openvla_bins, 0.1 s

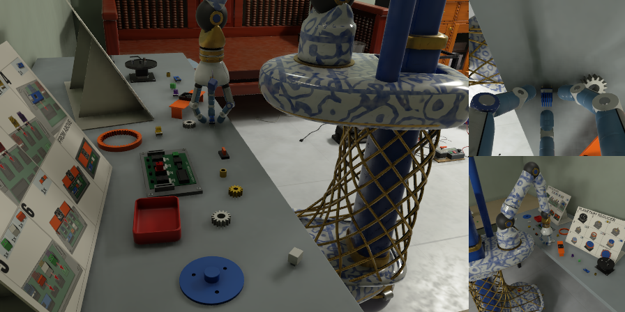R -59 -105 1065, -2 88 47, -90 -23 37, 32, tips 0 -24 147, 21 12 147, -21 12 147. Base. Camera 427, 3 -89 -46

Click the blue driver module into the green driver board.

128 128 128 128 128 128 39 128 130 128 126 127 128 130 127 128 128 128 128
